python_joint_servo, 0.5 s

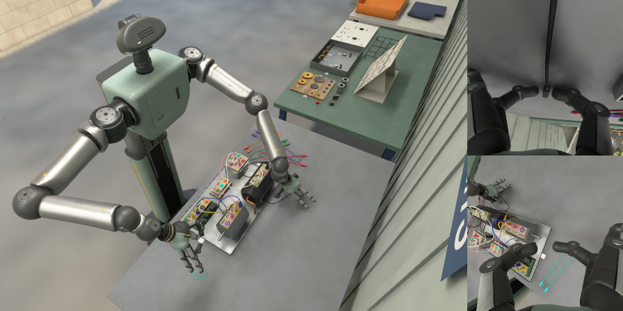R joints 79 85 -85 116 -47 10 -168, 520 -323 249, 41 49 -77, 42 -85 -32, 22, tips 0 -21 129, 23 101 131, 0 19 130, -23 103 129. L joints 74 7 -116 48 -66 -24 113, 664 224 -3, 27 43 -86, -90 42 -7, 19, tips 0 19 128, 23 -102 130, 0 -17 131, -23 -103 129. Torso joints 820. Base. Camera 905 -640 1247, -38 54 -75, 84 55 -4
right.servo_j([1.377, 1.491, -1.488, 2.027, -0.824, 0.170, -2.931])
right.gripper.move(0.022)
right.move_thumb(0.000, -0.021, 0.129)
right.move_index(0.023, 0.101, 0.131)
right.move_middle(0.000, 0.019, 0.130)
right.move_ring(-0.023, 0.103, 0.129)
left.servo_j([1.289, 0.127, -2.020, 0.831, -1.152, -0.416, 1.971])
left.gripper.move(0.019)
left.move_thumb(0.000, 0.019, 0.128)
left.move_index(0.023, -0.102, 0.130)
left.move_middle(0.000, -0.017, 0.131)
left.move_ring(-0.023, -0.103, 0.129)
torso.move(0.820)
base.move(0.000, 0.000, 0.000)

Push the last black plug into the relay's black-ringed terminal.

right.servo_j([1.378, 1.489, -1.488, 2.025, -0.825, 0.170, -2.931])
right.move_thumb(0.000, -0.020, 0.129)
right.move_index(0.023, 0.104, 0.128)
right.move_ring(-0.023, 0.103, 0.128)
left.servo_j([1.283, 0.115, -2.024, 0.807, -1.152, -0.407, 1.959])
left.gripper.move(0.003)
left.move_thumb(0.000, 0.013, 0.129)
left.move_index(0.023, -0.103, 0.129)
left.move_middle(0.000, -0.007, 0.131)
